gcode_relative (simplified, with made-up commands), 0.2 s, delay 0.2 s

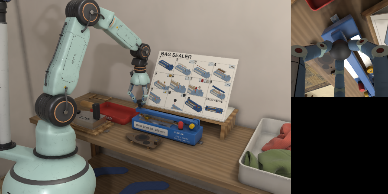R 391 -168 145, -1 1 -100, 33 -94 -1, 32, tips 0 -22 146, 22 13 146, -21 13 146. Base. Camera -847 -668 665, 87 33 -35, 35 -94 -1

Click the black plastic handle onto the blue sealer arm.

G91 G1 X0.0 Y0.2 Z-1.4 A0.0 B0.0 C0.0 S17.5
